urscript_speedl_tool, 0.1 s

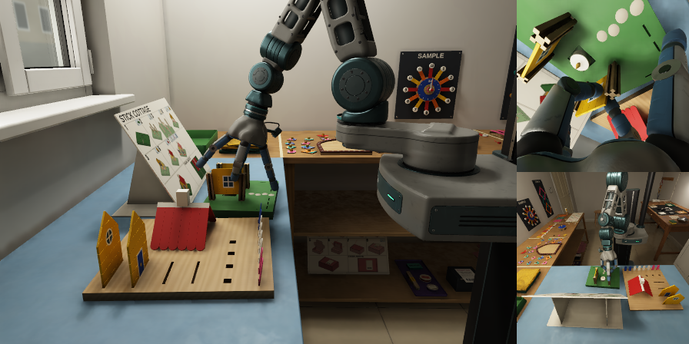R -64 288 935, -32 95 -5, -8 -8 -99, 4, tips 0 -13 156, 109 0 150, 0 10 156, -98 0 156. Base. Camera 382, 0 29 96, 100 1 0

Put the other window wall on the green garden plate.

speedl(in_tool([-0.038, 0.035, -0.097, 0.01, 0.02, 0.14]), a=5)
rq_move(241)
set_thumb([0.000, -0.014, 0.010])
set_index([0.015, 0.000, -0.010])
set_middle([0.000, 0.000, 0.000])
set_ring([-0.069, 0.000, -0.047])
set_base([0.000, 0.000, 0.00])
